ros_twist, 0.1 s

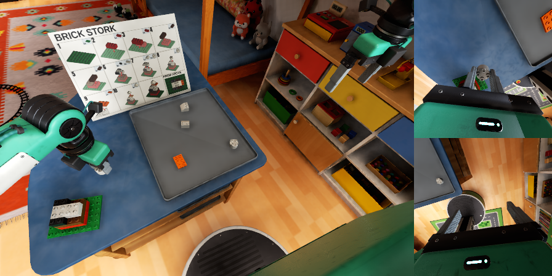R 422 -331 306, 0 0 -100, 0 -100 0, 110. L 503 334 112, 2 -1 -100, -68 -73 -1, 31. Base. Camera 199 184 607, 49 -27 -83, -37 -92 8

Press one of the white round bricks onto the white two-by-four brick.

right_twist: {linear: {x: 0.000, y: 0.000, z: 0.000}, angular: {x: 0.00, y: 0.00, z: 0.00}}
right_gripper: {position: 0.110}
left_twist: {linear: {x: -0.147, y: 0.185, z: 0.014}, angular: {x: -0.02, y: 0.02, z: -0.46}}
left_gripper: {position: 0.020}
cmd_vel: {linear: {x: 0.000, y: 0.000}, angular: {z: 0.00}}
